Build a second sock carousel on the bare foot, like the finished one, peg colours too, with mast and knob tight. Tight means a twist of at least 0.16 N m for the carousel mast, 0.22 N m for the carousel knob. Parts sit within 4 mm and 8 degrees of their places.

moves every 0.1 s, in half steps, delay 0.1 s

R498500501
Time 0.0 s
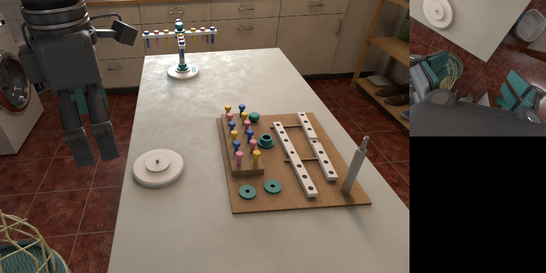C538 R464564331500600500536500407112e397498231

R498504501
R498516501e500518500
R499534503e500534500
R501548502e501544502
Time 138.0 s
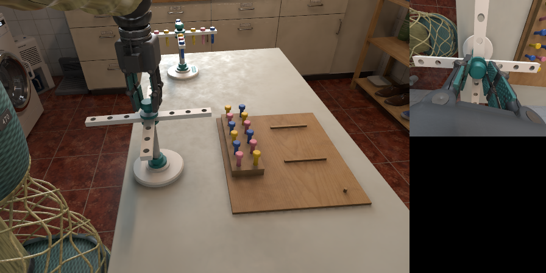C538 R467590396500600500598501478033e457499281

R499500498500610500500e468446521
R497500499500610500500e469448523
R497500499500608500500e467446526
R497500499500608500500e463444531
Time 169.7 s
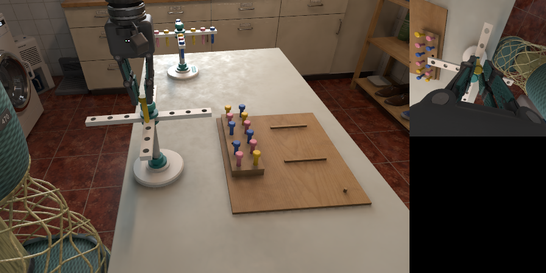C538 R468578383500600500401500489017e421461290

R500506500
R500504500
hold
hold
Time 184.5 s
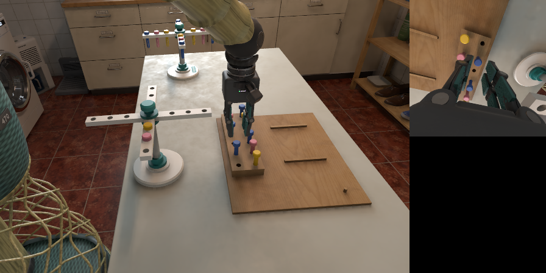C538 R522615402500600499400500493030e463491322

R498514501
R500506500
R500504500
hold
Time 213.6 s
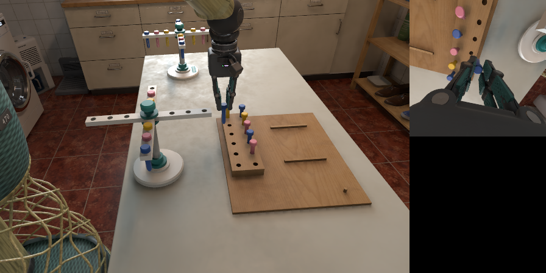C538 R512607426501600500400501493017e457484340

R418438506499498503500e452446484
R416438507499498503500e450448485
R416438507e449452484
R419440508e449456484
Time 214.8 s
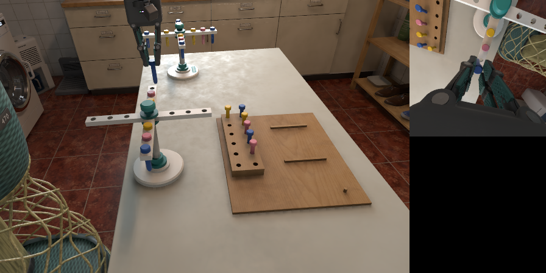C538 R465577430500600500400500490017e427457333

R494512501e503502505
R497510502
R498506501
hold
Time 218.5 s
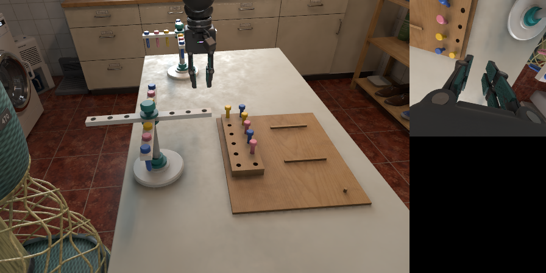C538 R502603443499600500400499493030e452482357

R564558523e541560534
R551552519e533552529
R538544513e525542523
R526536508e516532516
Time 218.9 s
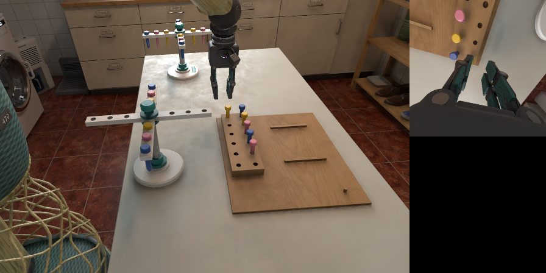C538 R516615447499600500400499493030e460495363

R513524506499500498500e510520510
R506514503
R503508501
hold
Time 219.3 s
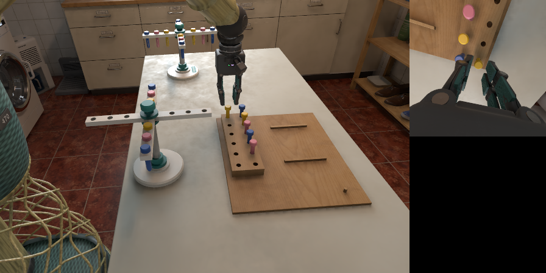C538 R519620448500600500400500493030e462498364

hold
R498500501
hold
hold
R497510499
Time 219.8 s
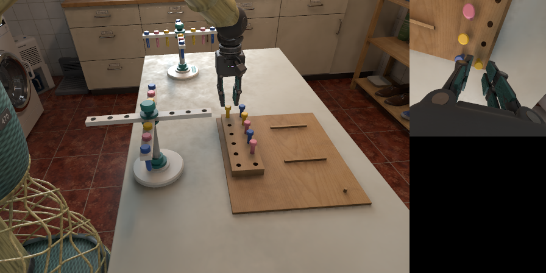C538 R519620448500600500400500493030e462498364

R495520499
R495524499
R499520498
R500512500
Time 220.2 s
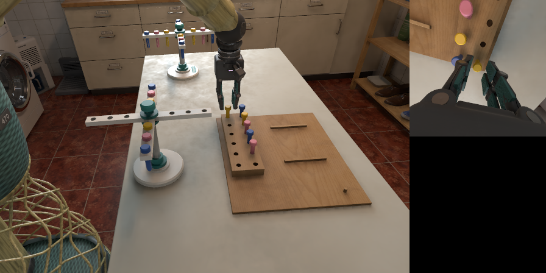C538 R518624448500600500400500493030e462500366

hold
hold
R500500500500500500470
hold
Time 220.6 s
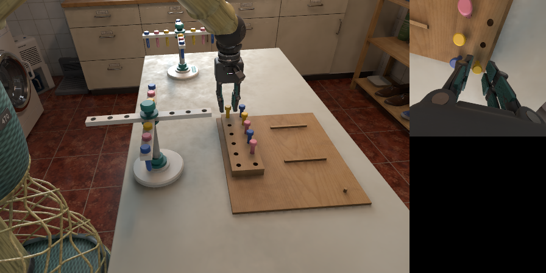C538 R518625448500600500400500493030e462500366

hold
hold
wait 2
R498480501
R497458499e490478487
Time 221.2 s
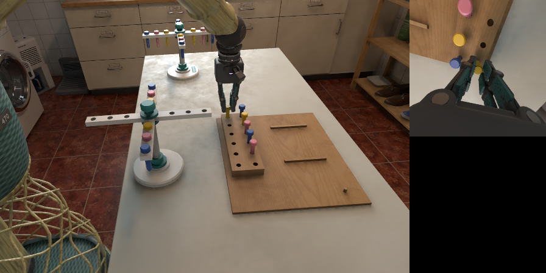C538 R518625448500600500400500493017e463500366

R493440492500498500500e486468476
R488438484500494500500e485464470
R483444475500482500500e485464458
R477450469500470500500e490468450
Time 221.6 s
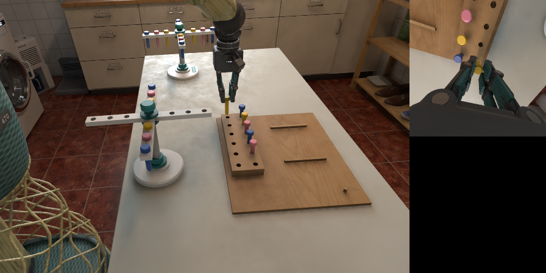C538 R516613446500600500401500489017e459491359

R476458467500464500500e493472448
R477466469498464501500e497480451
R478470471498464501500
R478472471499464503500
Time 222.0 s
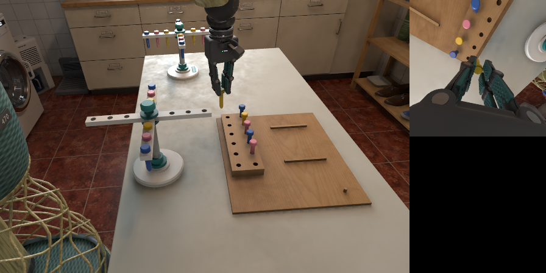C538 R511604439501600500407501463017e457486348

R477470469499464503500
R477470469500464500500
R477470472500462500500e498490448
R476470470498462501500e499494447
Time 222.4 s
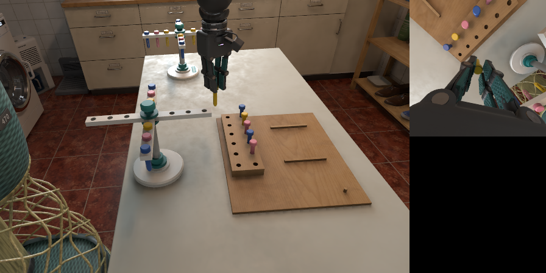C538 R507598433500600500419500441017e456483340

R477472469498464501500e497494451
R478472471500464500500e494494450
R478470471500464500500e494494450
R477470469498464501500e495496452
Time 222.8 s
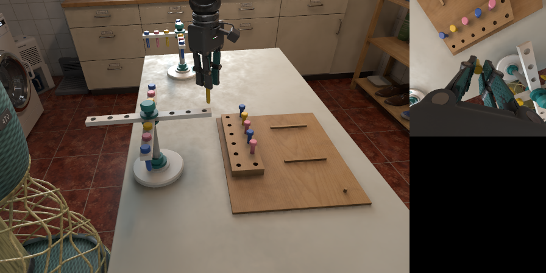C538 R501591426501600500442501419017e455481326

R477470469498462501500
R477472469498464501500
R476472470501464502500
R476470470501464502500e496502449
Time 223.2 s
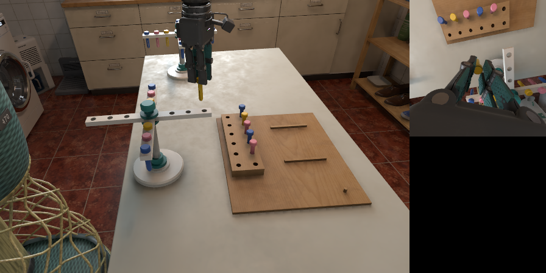C538 R496585419501600500467500406017e453480315

R475472466498464501500e495504447
R474472464498464501500
R471474462498468501500
R467474459500472500500
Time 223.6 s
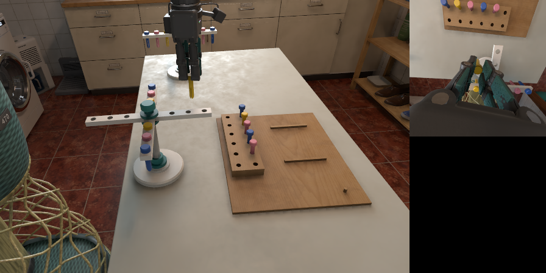C538 R491579412500600500490500400017e452481306

R468482456500478500500e484500445
R469492458498484501500e486504448
R473502465498490501500
R477508472498494501500
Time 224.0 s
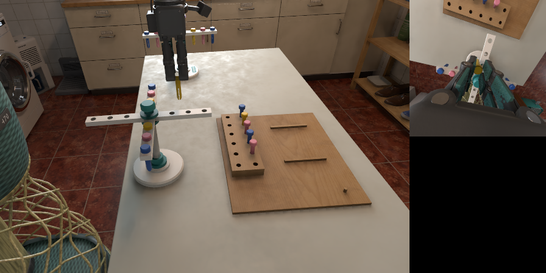C538 R484575402500600500509500400017e447480292

R484514481
R490518487
R496516493
R499512498
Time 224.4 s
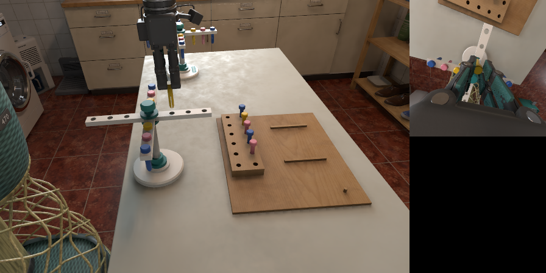C538 R481578398500600500511500401017e446481290

R498508501
hold
hold
R500500500
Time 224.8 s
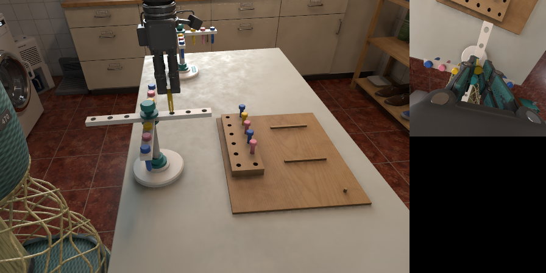C538 R480580397500600499511499401017e446481290

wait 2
R500504500
R500510500
R501518502e511510498
R501524502
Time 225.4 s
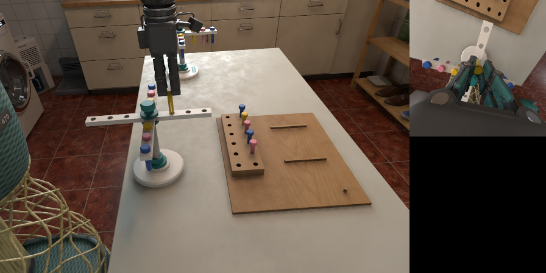C538 R481582397500600499511499401017e447482290

R500528500
R500534500
R500538500500500500500
R500540500
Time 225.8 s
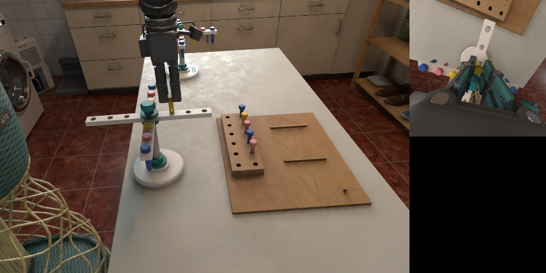C538 R481587398500600500511500401017e449483291

R500538500e516516504
R500538500
R500536500
R500532500
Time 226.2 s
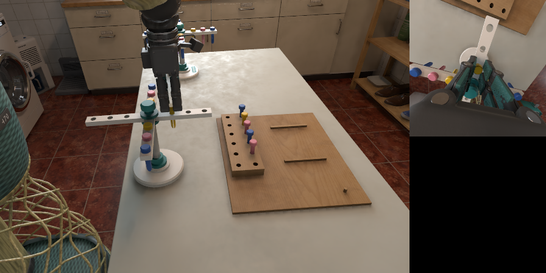C538 R481593398500600500511500401017e451485292

R500522500
R499512498
R499506498
R500502500500500500513
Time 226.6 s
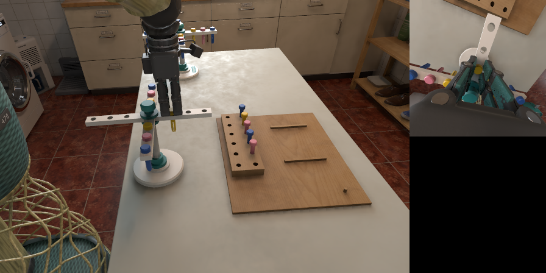C538 R480595398500600500511500401017e452486293

R500500500
hold
hold
hold
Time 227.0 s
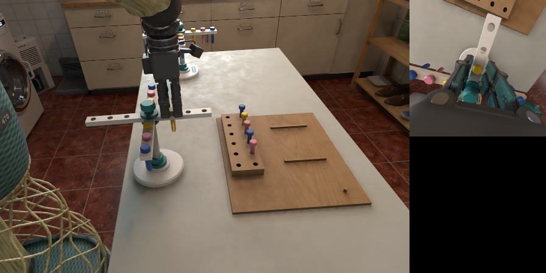C538 R480595398501600500511500401030e452485293

hold
R500478500
R500456500e487492486
R503446501
R513452502500496500500
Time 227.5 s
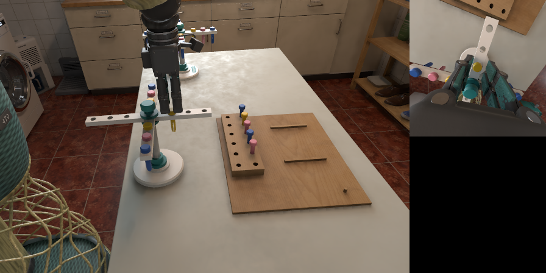C538 R481591398501600500511500401030e450484292

R533466504498486501500
R551482508498476501500e521524500
R555496507500468500500
R549502504500464500500
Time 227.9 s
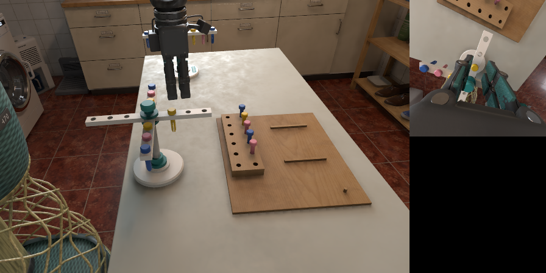C538 R489583399500600500524500403030e452487291

R542502505500464500500
R541504506500462500500e527532503
R545506506500462500500e527534503
R546508503500462500500e524530505
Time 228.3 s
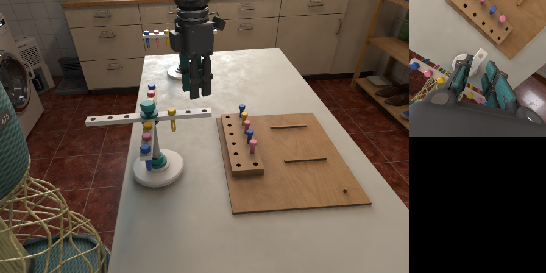C538 R497583400500600500547500412030e457492291

R542508505499462498500e522530506
R541506506499462498500
R542510505500464500500
R542512505502464499500
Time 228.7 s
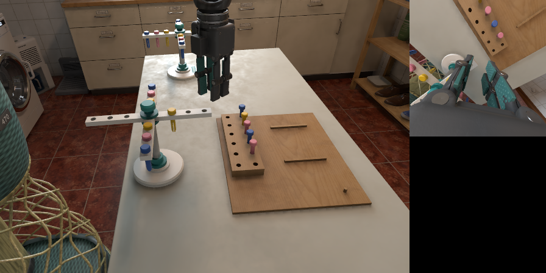C538 R507585400500600499571500429030e462499293

R540516505502462499500e522532506
R539518503499462498500e523534508
R537524504499464498500e521532509
R534528506500462500500e521532509
